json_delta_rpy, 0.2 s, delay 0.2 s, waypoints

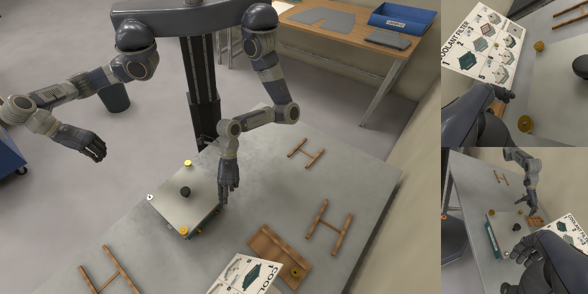R 267 -436 322, 0 -1 -100, 26 97 -1, 40, tips 15 19 124, 21 74 126, 4 74 125, -13 75 122, -28 76 109. L 411 -14 145, 0 0 -100, -95 30 0, 96, tips 15 12 123, 24 -105 125, 6 -105 126, -10 -40 66, -21 -39 59. Base. Camera 855 -88 916, -64 10 -76, 22 97 -5

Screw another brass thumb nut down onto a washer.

{"right": {"position": {"x": -0.3, "y": 0.2, "z": 0.2}, "thumb": {"thumb_x": 0.1, "thumb_y": -0.2, "thumb_z": 0.0}, "index": {"index_x": 0.0, "index_y": -0.5, "index_z": 0.0}, "middle": {"middle_x": 0.0, "middle_y": -0.1, "middle_z": -0.1}, "ring": {"ring_x": 0.0, "ring_y": 0.1, "ring_z": 0.0}, "little": {"little_x": -0.4, "little_y": 0.4, "little_z": -0.1}}, "left": {"position": {"x": 0.4, "y": 0.2, "z": -1.1}, "grip": 0.78, "thumb": {"thumb_x": 0.0, "thumb_y": -16.1, "thumb_z": 1.2}, "index": {"index_x": 0.0, "index_y": 12.8, "index_z": 0.8}, "middle": {"middle_x": 0.0, "middle_y": 12.4, "middle_z": -0.6}, "ring": {"ring_x": -0.1, "ring_y": -0.1, "ring_z": 0.1}, "little": {"little_x": 0.3, "little_y": 0.1, "little_z": 0.0}}, "base": {"forward": -0.1, "left": -0.1, "turn_left": 0.0}}
